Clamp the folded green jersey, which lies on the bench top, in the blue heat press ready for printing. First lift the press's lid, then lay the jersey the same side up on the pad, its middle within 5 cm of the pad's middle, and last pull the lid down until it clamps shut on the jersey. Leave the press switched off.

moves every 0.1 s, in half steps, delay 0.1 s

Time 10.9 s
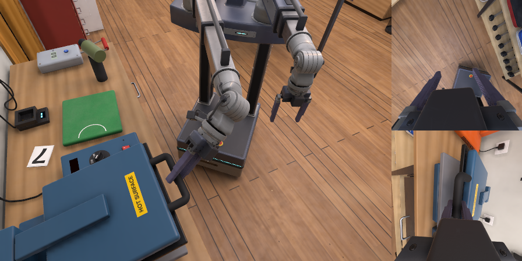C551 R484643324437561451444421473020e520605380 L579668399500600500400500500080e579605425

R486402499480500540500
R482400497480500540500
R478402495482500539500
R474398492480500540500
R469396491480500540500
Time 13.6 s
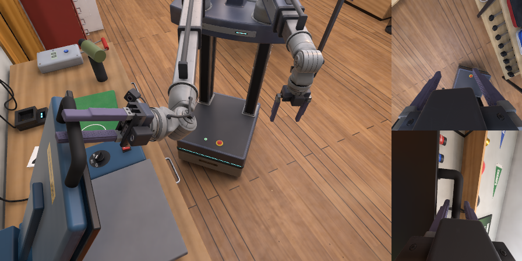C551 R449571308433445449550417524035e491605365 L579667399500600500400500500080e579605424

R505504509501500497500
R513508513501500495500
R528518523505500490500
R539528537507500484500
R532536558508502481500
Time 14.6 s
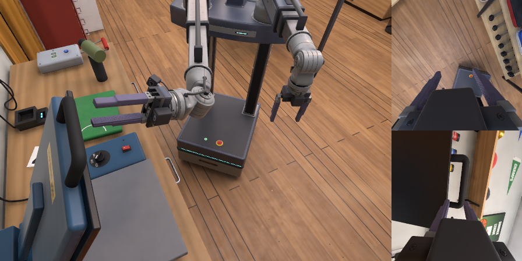C551 R452582327422463449534407515035e500605384 L579668399500600500400500500080e578605424

R433536601506514482500
R435538602505514481500
R436538604505514481500
R439538604506512482500
R440538606506512482500
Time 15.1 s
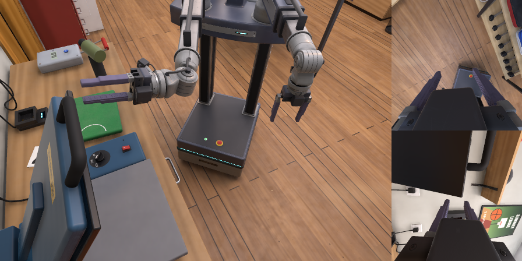C551 R436591351413477457521403508035e491605404 L579668399500600500400500500080e579605424

R440540606505514481500
R445540606505514481500
R445540606505514481500
R448540608506514482500
R448542608505514481500
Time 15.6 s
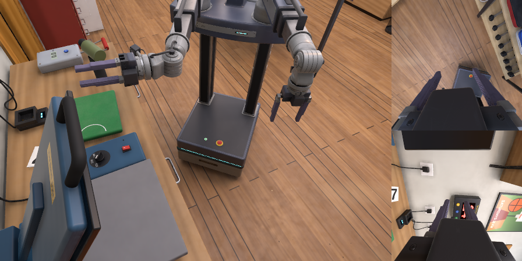C551 R422600377407493465507400502035e483605423 L579668399500600500400500500080e579605424

R452542611505514481500
R452542611505516481500
R455542611505516481500
R457542610505516481500
R460540608505514481500
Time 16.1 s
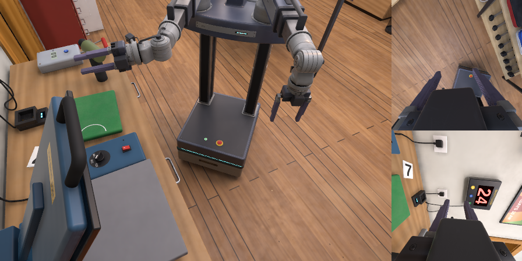C551 R410611403403509477491400498035e476605442 L579668399500600500400500500080e579605424

R465538601503514482500
R474530581502512485500
R484520554501508490500
R492510526
R496502509
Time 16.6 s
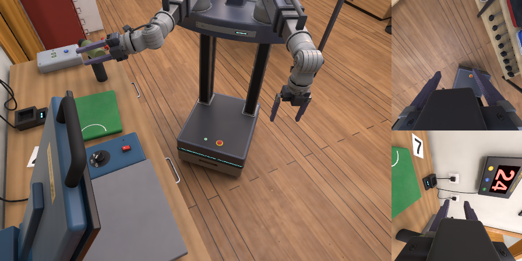C551 R403619425403522487478402497035e470605457 L579667399500600500400500500080e579605424

hold
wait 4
R502500499
hold
hold
hold
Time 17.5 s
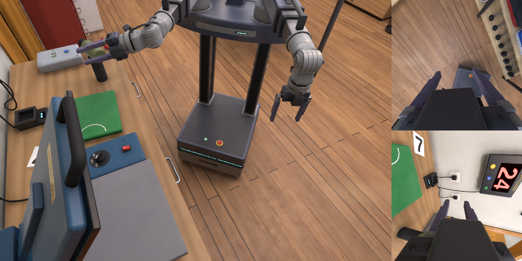C551 R403619425403523487477403497035e470605457 L579667399500600500400500500080e579605424

hold
R498504501 L500504500
R498514501e500516500 L500514500e500516500
R500526500e500528500 L500526500e498528501
R500538500e502538499 L500538500e498538501
R500548500e500546500 L500548500e498546501
R500558500e499550498 L498558501e498550501
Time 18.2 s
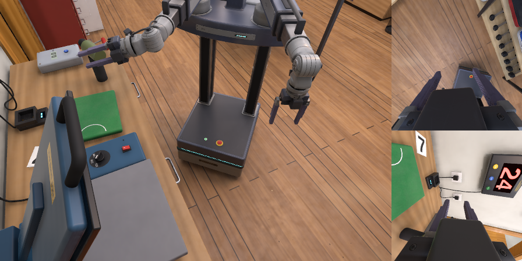C551 R403624425403523487478403497035e470609457 L579672399500600500400500500080e579609424

R500560500e499550498 L498560501e498550501
R499560503e500550500 L501562502e498550501
R499556503e498550501 L501562502e500550500
R500554500e500550500 L500560500e500550500
R500552500e499550498 L500560500e500550500
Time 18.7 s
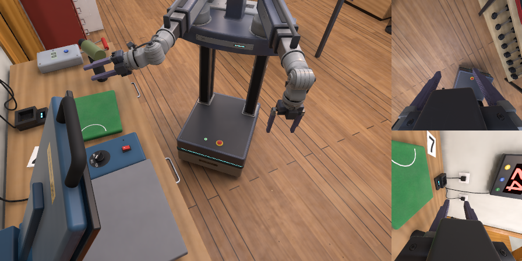C551 R403637426404524487476403497035e470622458 L579685399500600500400500500080e579622424

R500552500e499550498 L500560500e500550500
R500554500e500550500 L500562500e498550501
R500554500e499550498 L500560500e498550501
R500556500e500550500 L500562500e498550501
R501552502e500550500 L498560501e498550501
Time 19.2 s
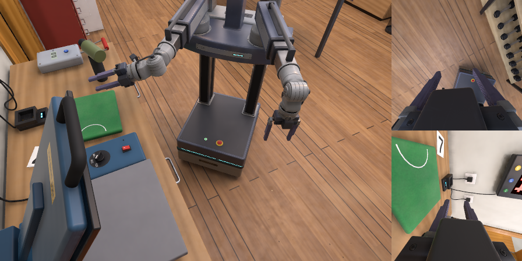C551 R403650425404524487476403497035e470634457 L579697399500600500400500500080e579634424

R499554503e500550500 L498562501e498550501
R498552501e500550500 L500560500e498550501
R500554500e499550498 L500562500e500550500
R500554500e499550498 L501562502e500550500
R500550500e500550500 L501556502e498550501
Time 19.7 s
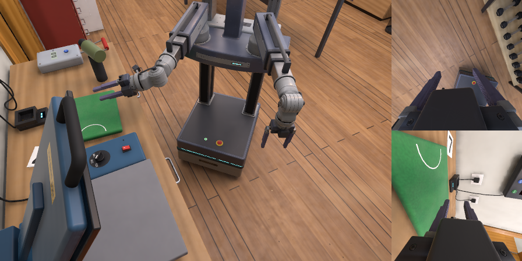C551 R403662426404524487476403497035e470647457 L579710399500600500400500500080e578647424

R500540500e502550499 L500548500e500550500
R500528500e502536499 L500534500e500536500
R500514500e500518500 L500516500e498518501
hold
hold
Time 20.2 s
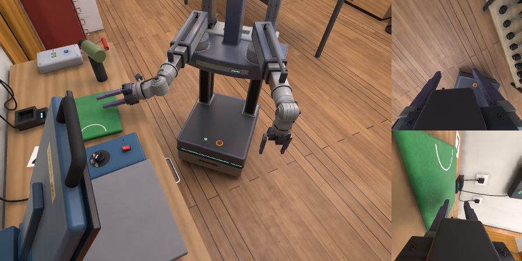C551 R403671425403522487478403497035e470657457 L579719399500600500400500500080e579657424

R499504503501500497500
R498508501501500495500
R500514500502500492500
R500518500502500492500
R500520500501500490500
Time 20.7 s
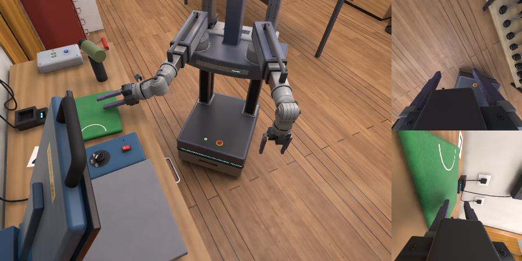C551 R403673425404526487474403497035e470657457 L579719399500600500400500500080e579657424

R501518502501500490500
R507514503
R513510506
R527508514
R543506521501500497500
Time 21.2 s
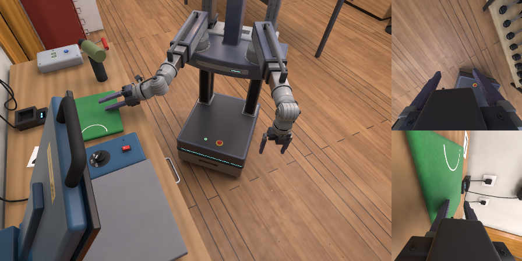C551 R404676426406530487470405496034e470657457 L579719399500600500400500500080e579657424

R553504526
R560504529
R564504532
R566504532
R566504532
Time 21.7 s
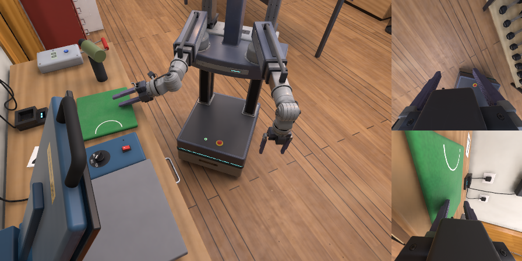C551 R418676433406531487470405496034e480657464 L579719399500600500400500500080e579657424

R564504532
R557504529
R549502524
R536496518498502501500
R526486512499500505500
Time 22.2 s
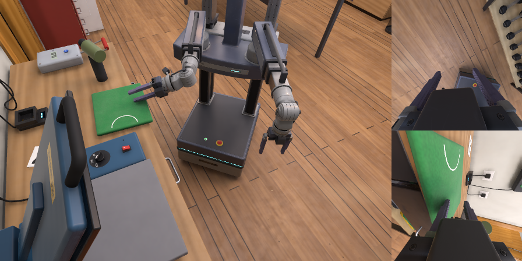C551 R432676439406530487470405496035e491657471 L579719399500600500400500500080e579657424

R532464506499498517500
R549442503498496527500
R573428498496494533500
R587426497495492534500
R581436495494492529500
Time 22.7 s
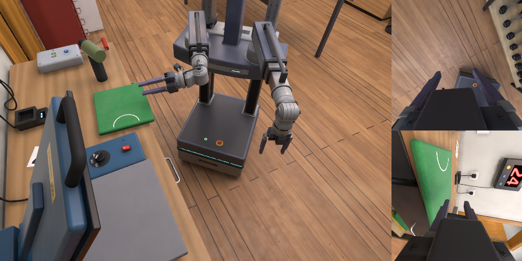C551 R444665440402513484487401497035e501657474 L579719399500600500400500500080e579657424

R563450497495494522500
R534470498
R513486499499498505500
hold
hold
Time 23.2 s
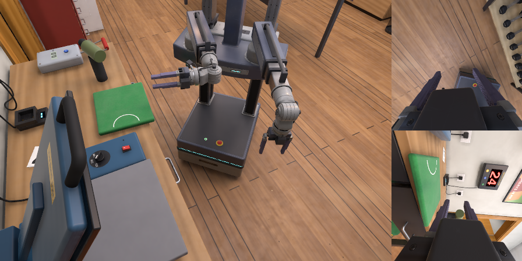C551 R455657439402500480500400500035e511657476 L579719399500600500400500500080e579657424

hold
R498502501 L498502501
R498514501e499514498 L498514501e498514501
R498530501e499530498 L498530501e498530501
R499546498e501544497 L500546500e500544500
R499558498e501550497 L500558500e500550500
R500564500e501550497 L500564500e500550500
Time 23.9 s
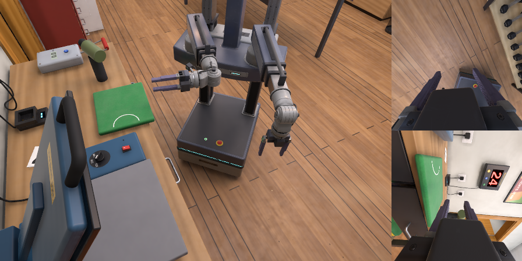C551 R455662439402500480500400500035e511662476 L579724399500600500400500500080e578662425

R498560501e500550500 L500562500e500550500
R498554501e500550500 L500562500e500550500
R498552501e499550498 L500562500e500550500
R500552500e502550499 L500560500e498550501
R500550500e502550499 L500558500e498550501
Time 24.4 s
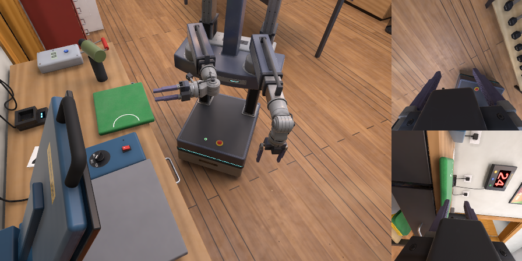C551 R454675439402502480499400500035e511674476 L579737399500600500400500500080e579674424

R500542500e501550497 L500550500e498550501
R498528501e500538500 L498536501e498538501
hold
hold
R500498500
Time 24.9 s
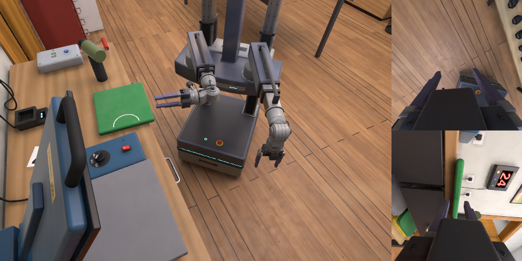C551 R454684439402500480500400500035e511684476 L579747399500600500400500500080e579684424

hold
hold
R496500500500500500508
R488498500
R477498497
R472498496
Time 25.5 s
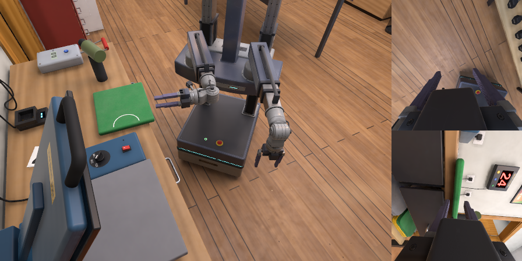C551 R454684439402500480500400500035e511684476 L579747399500600500400500500080e578684425

R466500495
R464500494
R464500494
R466498495
R475498497
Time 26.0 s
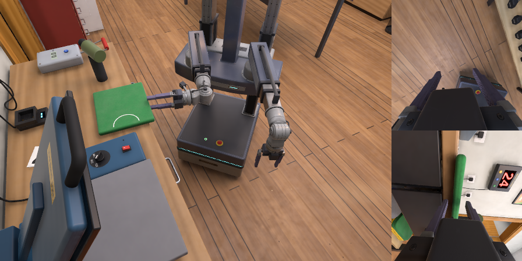C551 R446684438402500480500400500043e505684475 L579747399500600500400500500080e579684425

R483498499
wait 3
R498500501500500500460
R498500501500500500460
R498498501500500500460
R500498500
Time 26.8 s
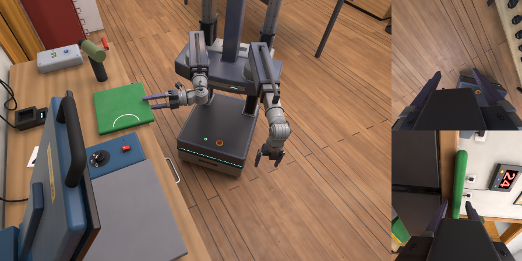C551 R442684437402500480500400500043e502684475 L579747399500600500400500500080e578684425

hold
R500500500500500500464
hold
hold
hold
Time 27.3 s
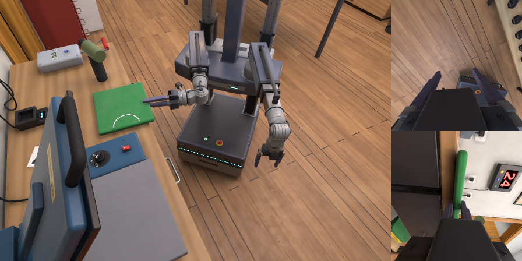C551 R442684437402500480500400500015e502684475 L579747399500600500400500500080e578684425

hold
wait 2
R500492500 L500494500
R500480500e499484498 L500482500e500484500
R500462500e499468498 L500464500e500468500
R498446501e499454498 L500448500e500454500
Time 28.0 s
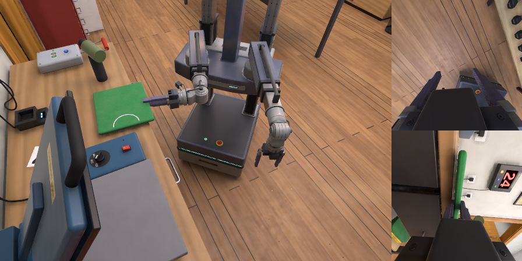C551 R442682437402500480500400500014e502683475 L579745399500600500400500500080e579683424

R498434501e499450498 L500436500e500450500
R498432501e499450498 L500434500e500450500
R500436500e501450497 L500436500e498450501
R500444500e501450497 L500438500e498450501
R500456500e501450497 L500450500e498450501
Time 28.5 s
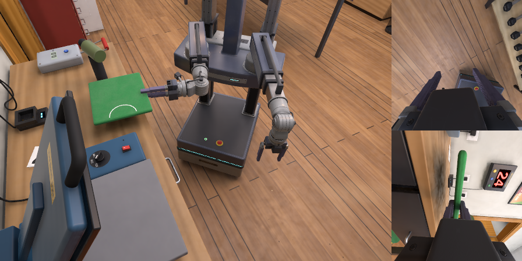C551 R442669437402499480501400500014e502671475 L579732399500600500400500500080e579671424

R500472500e500468500 L498466501e498468501
L498486501
hold
R498498501499500503500
hold
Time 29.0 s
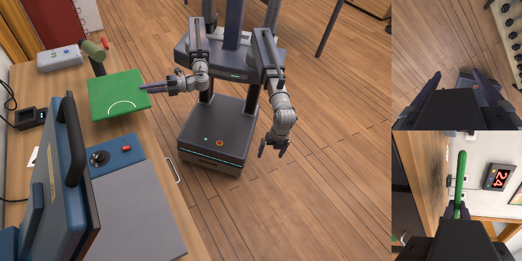C551 R442665437402500480500400500014e502664475 L579727399500600500400500500080e578664424

hold
R501492497499500503500
R504484491499500505500
R510474473497500511500
R515468456497498514500
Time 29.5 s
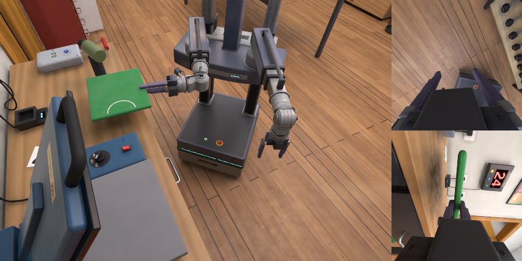C551 R442663436402498480502400500014e502665474 L579727399500600500400500500080e578665424

R525470429497498514500
R531474409497496511500
R536484394
R538490388500496504500
R540494387499496503500
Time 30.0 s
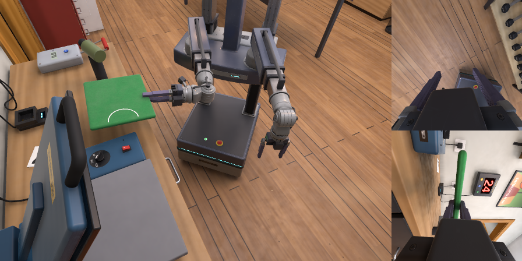C551 R449658416403490478510401502014e507665457 L579727399500600500400500500080e578665424

R539496386499494503500
R539496386
R538496388500496500500
R540496387500496500500
R538496388500496500500
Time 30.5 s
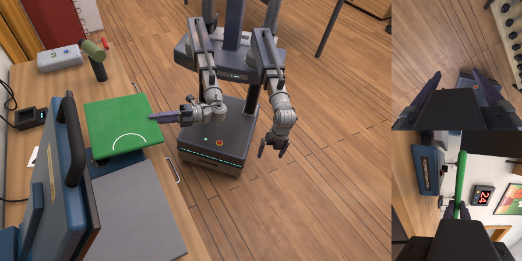C551 R459658388404489475510401503014e515665431 L579727399500600500400500500080e578665424

R538496388498496501500
R538496388498494501500
R540496387
R538496388501496502500
R538496388501496502500
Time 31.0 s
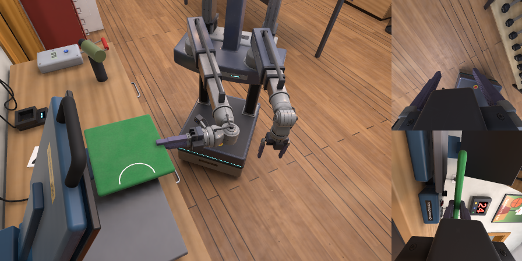C551 R468658361405490472510401503014e523665406 L579727399500600500400500500080e578665424

R538496388
R539498390500496500500
R536500397
R531506409501496497500
R527512421501498495500
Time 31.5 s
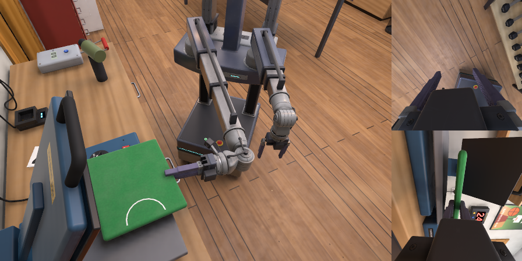C551 R477659334405490470509400503014e531665380 L579727399500600500400500500080e578665424

R521518438502498492500
R516520453503500489500
R508518474502500492500
R504512488501500495500
R501504497501500497500
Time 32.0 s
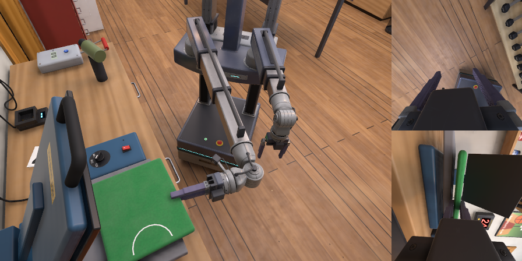C551 R482664322405499469501400501014e536665366 L579727399500600500400500500080e578665424

hold
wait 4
R498494504
hold
hold
hold
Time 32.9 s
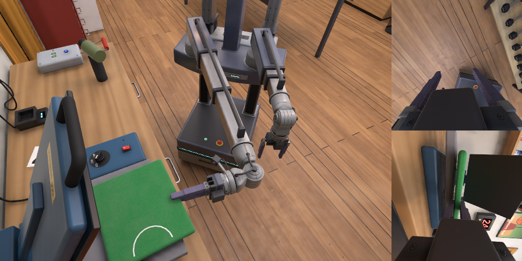C551 R482665322405500469500400500014e536665366 L579727399500600500400500500080e578665424

R499496503500500500522
R502496503
R502494503
hold
R500494504500498500500
R503496505
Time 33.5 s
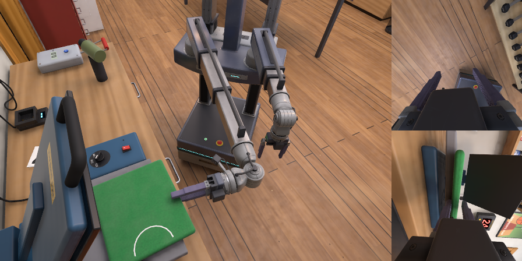C551 R482665322405500469500400500029e536665366 L579727399500600500400500500080e578665424

R510496508500496500500
R518496510500494500500
R531494521498490501500
R540490527499488503500
R531476528496490509500
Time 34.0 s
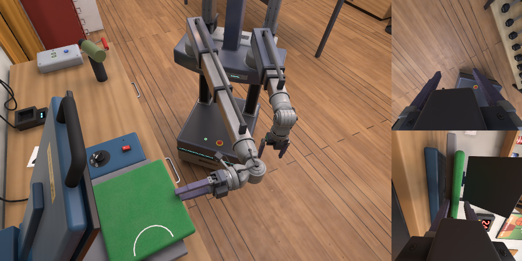C551 R486664324406499465501400500036e539665370 L579727399500600500400500500080e578665424

R513464518494492513500
R490468506494496513500
R476476496
R465486488498498504500
R460494484
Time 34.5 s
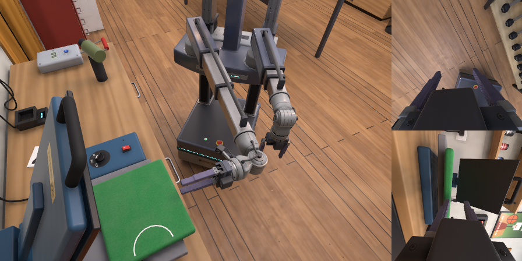C551 R488659327409490460509400504036e539665377 L579727399500600500400500500080e578665424

R459496483500500500500
R459496483
R458496481
R457496484
R459498483
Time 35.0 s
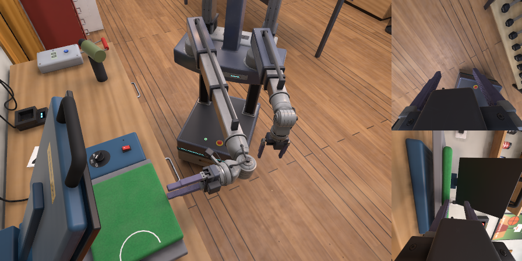C551 R479658323409489460510401504036e531665373 L579727399500600500400500500080e578665424

R460498484
R467498485
R479496492
R498494501
R514488512498498504500
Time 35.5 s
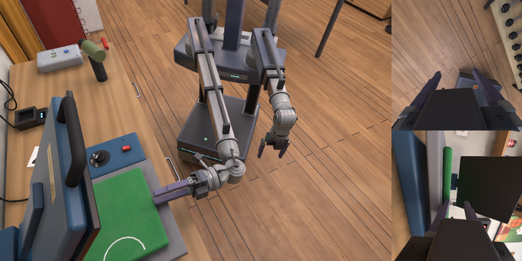C551 R471658319409490460510401504036e524665369 L579727399500600500400500500080e578665424

R522474522496492509500
R522458529494486518500
R519444535493480523500
R517440536492476526500
R512448532494478525500
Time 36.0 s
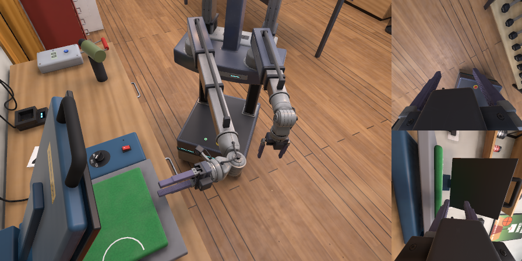C551 R475652324414479453519402509036e525665378 L579727399500600500400500500080e578665424

R510460524497484518500
R506476513497492511500
R501488506
hold
hold
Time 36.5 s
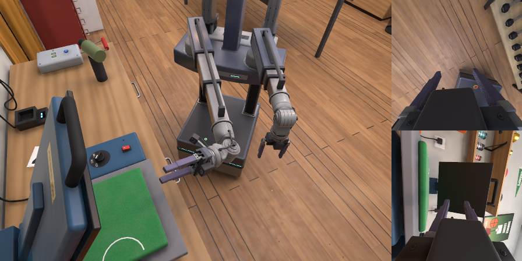C551 R477644329424467445530406515036e521665388 L579727399500600500400500500080e578665424

L500496500
R499494503e501494502 L500492500e500494500
R499484503e501486502 L500482500e500486500
R499472503e501474502 L499470503e498474501
R498462501e500464500 L499460503e498464501
R498452501e500456500 L498452501e498456501
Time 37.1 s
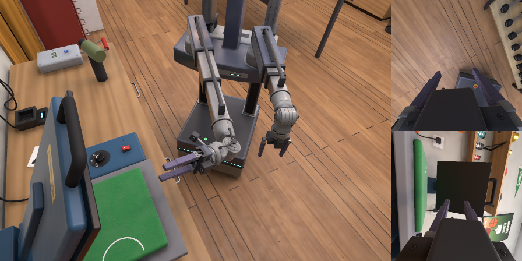C551 R477641329424467445530406515036e521662388 L579724399500600500400500500080e579662424

R498442501e497452499 L500442500e500452500
R498434501e497450499 L500434500e500450500
R498436501e497450499 L500434500e500450500
R499442503e500450500 L498436501e498450501
R499442503e500450500 L498434501e498450501
